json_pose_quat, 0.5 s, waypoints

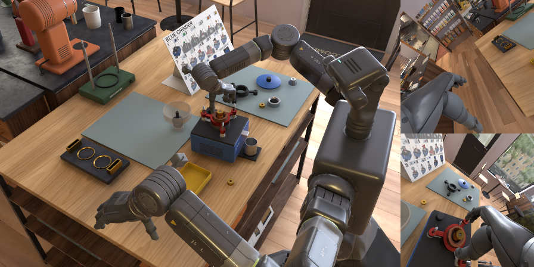R 492 -212 212, 0 -1 -100, -26 -97 1, 72, tips 15 3 124, 24 90 125, 6 90 125, -10 40 66, -22 39 59. L 398 487 408, 0 0 -100, -100 0 0, 96, tips 15 12 123, 21 -106 124, 4 -106 125, -13 -107 122, -28 -104 102. Base. Camera 27 858 1142, 34 -65 -68, -90 -44 -2
{"right": {"position": [0.492, -0.212, 0.212], "rotation": [0.003, 0.991, -0.130, 0.000], "gripper": 0.072, "thumb": [0.015, 0.003, 0.124], "index": [0.024, 0.090, 0.125], "middle": [0.006, 0.090, 0.125], "ring": [-0.010, 0.040, 0.066], "little": [-0.022, 0.039, 0.059]}, "left": {"position": [0.398, 0.487, 0.408], "rotation": [0.001, -0.707, 0.707, 0.000], "gripper": 0.096, "thumb": [0.015, 0.012, 0.123], "index": [0.021, -0.106, 0.124], "middle": [0.004, -0.106, 0.125], "ring": [-0.013, -0.107, 0.122], "little": [-0.028, -0.104, 0.102]}, "base": [0.000, 0.000, 0.000]}

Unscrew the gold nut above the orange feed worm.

{"right": {"position": [0.492, -0.212, 0.182], "rotation": [0.003, 0.992, -0.129, 0.000], "gripper": 0.040, "thumb": [0.015, 0.018, 0.124], "index": [0.024, 0.075, 0.125], "middle": [0.006, 0.076, 0.125], "little": [-0.021, 0.039, 0.059]}}
